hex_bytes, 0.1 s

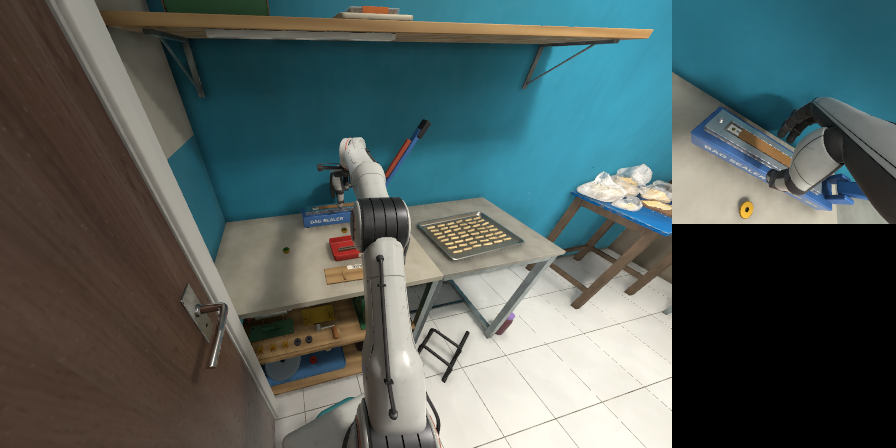R 9 503 879, 0 100 1, -20 -1 98, 66, tips 21 23 177, 34 110 178, 9 111 178, -14 57 94, -31 55 84. Camera 1423, 0 59 81, 100 0 0

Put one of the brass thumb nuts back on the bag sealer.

7FD7C780E80080080083A800800800800800800800800800800800800800800800
